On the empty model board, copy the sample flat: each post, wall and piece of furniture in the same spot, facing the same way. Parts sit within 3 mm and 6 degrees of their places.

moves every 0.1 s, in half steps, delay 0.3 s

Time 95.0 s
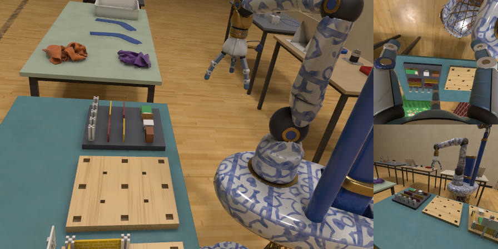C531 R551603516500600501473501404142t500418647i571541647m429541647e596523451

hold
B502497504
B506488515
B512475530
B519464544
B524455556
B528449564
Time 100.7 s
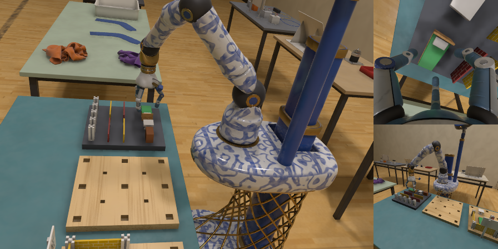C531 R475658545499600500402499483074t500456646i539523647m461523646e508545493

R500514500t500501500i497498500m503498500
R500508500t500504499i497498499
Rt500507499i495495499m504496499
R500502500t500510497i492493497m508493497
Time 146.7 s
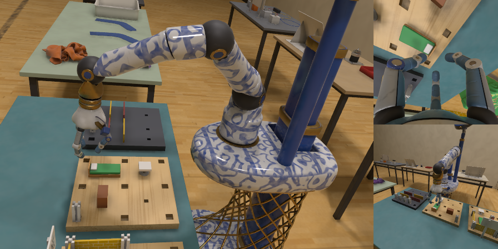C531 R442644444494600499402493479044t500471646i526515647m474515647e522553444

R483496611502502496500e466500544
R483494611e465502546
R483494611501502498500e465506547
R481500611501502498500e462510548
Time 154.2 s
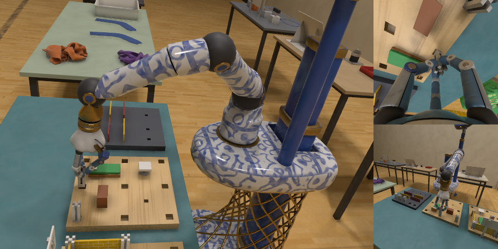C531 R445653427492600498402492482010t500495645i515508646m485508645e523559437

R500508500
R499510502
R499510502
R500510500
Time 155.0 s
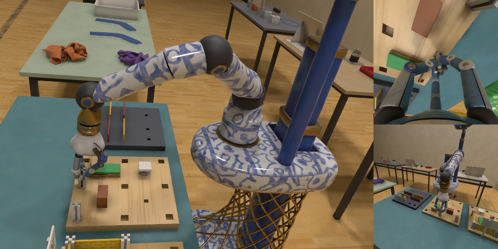C531 R445657427493600498402493484010t500495645i515508646m485508645e522560437

R500504500
hold
R500502500
hold
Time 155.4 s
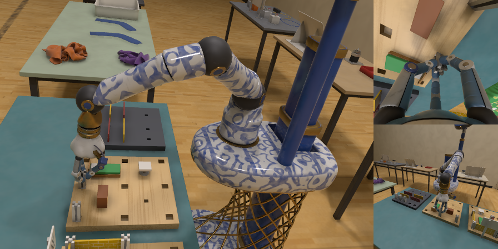C531 R445658427493600498402493484010t500495645i515508646m485508645e522561437

hold
R500500500t500505497i489496495m511495494
Rt500499500i499500500m501500500
Ri501500500m499500500
R500500500t500499500i501501500m499501500
Rt500498500i501501500m499501500
Rt500497500i502501500m498501500
Rt500486501i508505500m492505500
R500494500t500480501i512507500m488508500
R500484500t500482501i509506500m490506500
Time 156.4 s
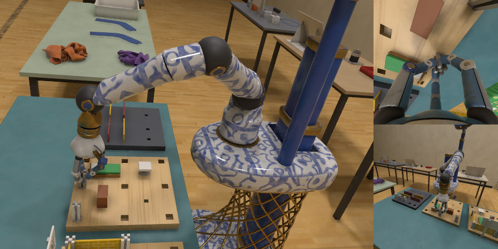C531 R445658427493600498402493484015t500493645i518509646m483509646e522561437

R499470502m495503501
R500456504i499500500m500500501
R497454521t500498500m502499500
R491458542501500498500m502499500e500480518
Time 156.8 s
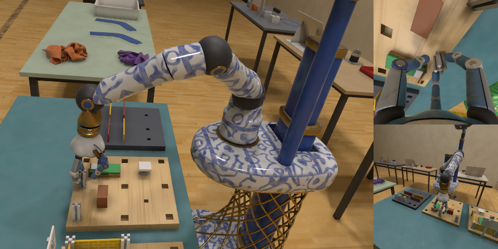C531 R445657427493600498402493484042t500475646i527515646m473515646e522560437

R487468571e491482524
R485478593e484482534
R484486605501500498500e479482541
R483490607e474486541
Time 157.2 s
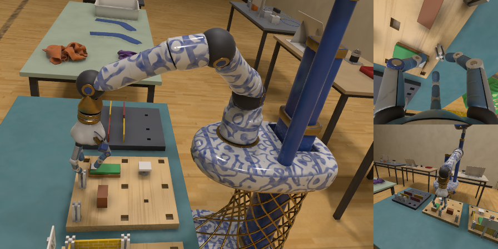C531 R444647433493600498402493484045t500470646i526515646m473515646e523555441

R483494607502500496500e471492539
R483494607e470496541
R482494609501500498500e469498543
R483494607501498498500
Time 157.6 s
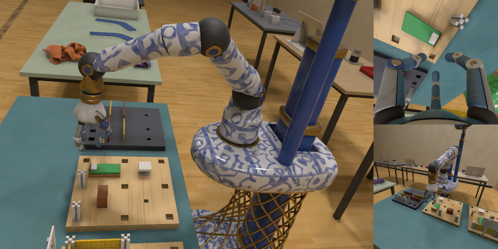C531 R440645455494600499402494484044t500470646i526515646m474515647e518552450

R483494607
R483494607501500498500
R483494607
R483496607501500498500e465516547
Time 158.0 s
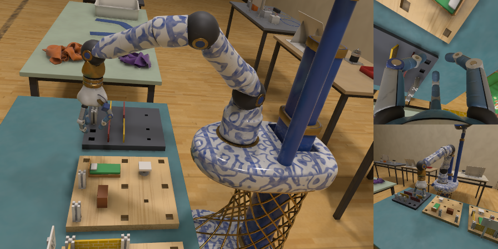C531 R437644478496600499402496483044t500470646i526515646m474515647e511551460

R484500605e463520547
R484506601501500498500
R486516582
R491528558503500499500
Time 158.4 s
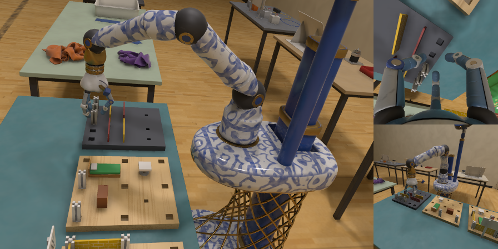C531 R434643500498600499402498483044t500470646i526515646m474515647e503554471

R496530531
R499528511
R499518502
R501510498500500500500
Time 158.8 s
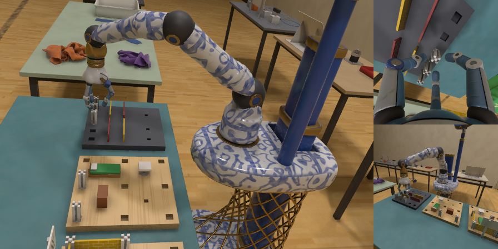C531 R431647516499600500401499483044t500470646i526515646m474515647e498559478

R500504500
hold
R500500500
hold
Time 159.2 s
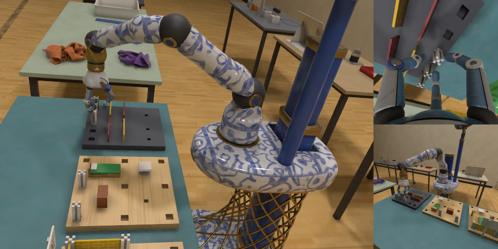C531 R431650516499600500401499483044t500470646i526515646m474515647e497560478

Rm501499500
R500504500t500504500i496498500m504498500
R502512501
R502520501t500504500m504498500
R502526501t500504500i496498500m504497500
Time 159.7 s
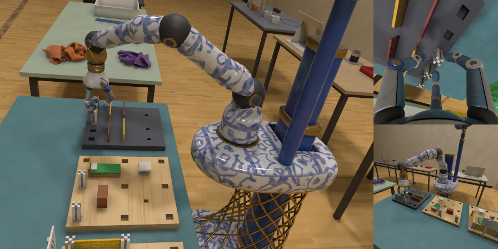C531 R431651516499600500401499483042t500471646i525515646m475514647e497560478

R500526500t500504500i496498500m504497500
R500522500t500504500i496498500m504497500
R500514500t500504500i496498500m504498500
R502508501t500504500i496498500m505498500
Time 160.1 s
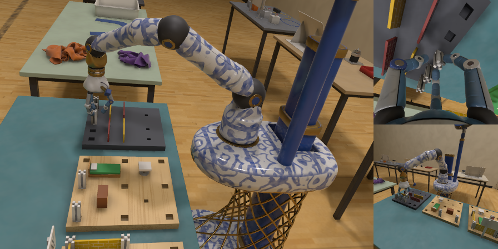C531 R431656516499600500401499483031t500476646i521512646m480511647e495562478

Rt500504500i496498500m505498500
R500500500t500504500i496497500m505498500
Rt500504501i501500500m500500499
Rt500504500
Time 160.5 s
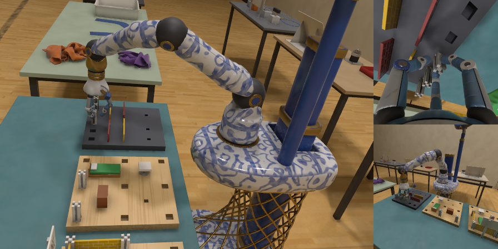C531 R431658516499600500402499483023t500481646i517510646m483509647e495563478

Rt500505500m500501499
Rt500505500
Rt500505500
Rt500505500
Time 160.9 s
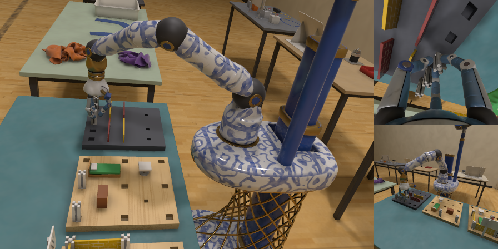C531 R431658516499600500401499483019t500486647i518510647m484509646e495563478

Rt500505500
Ri499500500
Rt500504497i492496497m507496497
Rt500509493i485492492m514491492
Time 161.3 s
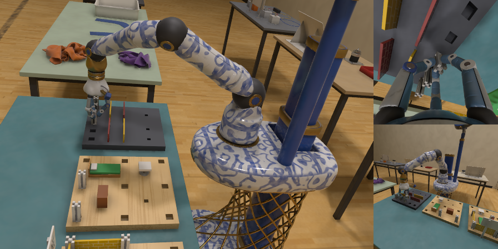C531 R431658516499600500401499483015t500493647i518510647m484509646e495563478

Rt500513491i480488488m520488488
Ri481490489
Rm518491490
R500496500i481492490
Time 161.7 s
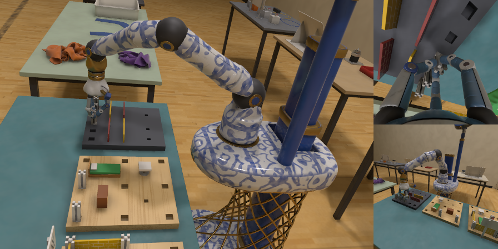C531 R431658516499600500401499483010t500495645i516508645m486508645e495563478

R500490500
R500478500
R501468498e510490493
R505458489e517482488
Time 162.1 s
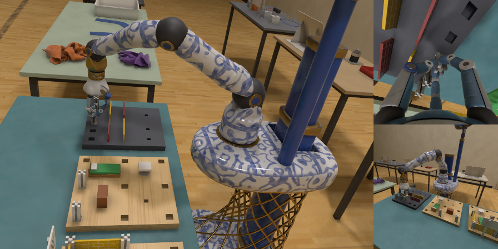C531 R431657516499600500401499483010t500495645i516508645m486507645e495562478

R511452476499500502500e526470483
R523452460e537460473
R532460440499498502500e544456463
R540470424e552456456
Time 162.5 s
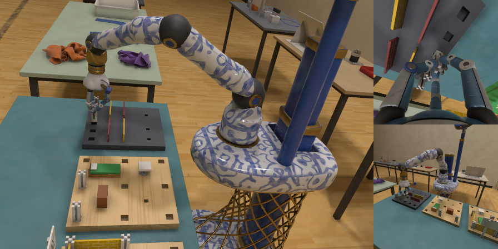C531 R432649514498600500401498483010t500495645i516508645m486508645e499558476

R547480414500500500500e558458452
R550488407500500500500t500511494m519491489e561464454
R551494405499500502500e562468456
R551498405
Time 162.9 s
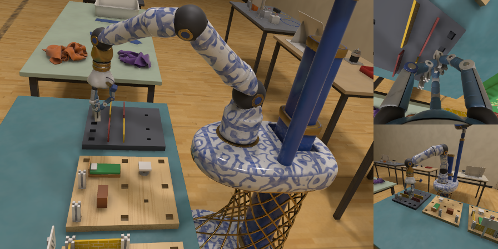C531 R440643499496600500402496482010t500495645i516508645m486508645e509549467

R551502405500500500500
R551504405500500500500
R551506405499498502500
R550506407
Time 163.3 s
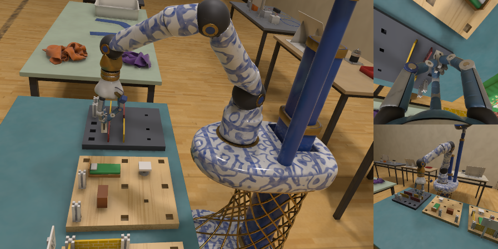C531 R451642479495600499402495482010t500495645i516508645m486508645e523542459

R550504407e552492469
R551504405500500500500t500510494i480493490m518490489
R551506405499500502500
R549510408499500502500
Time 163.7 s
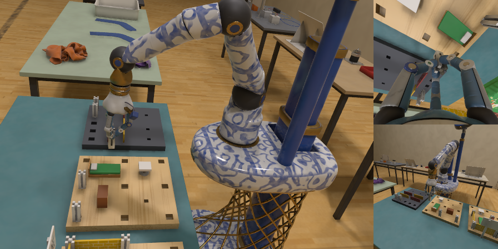C531 R462644459494600499402494482010t500495645i516508645m486508645e534539453

R545516413499500502500
R538524429
R527530451499500502500
R515530472e506512478
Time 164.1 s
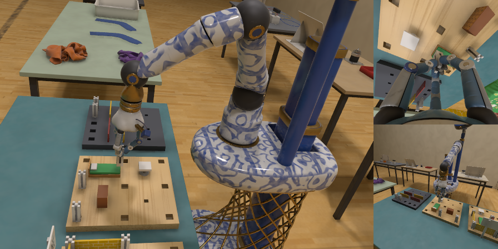C531 R472646440492600499402492482010t500495645i516508646m486507645e544539447

R508526488e499510484
R501518498e494506493
R499510502e496502498
R500504500497498501500e498502499
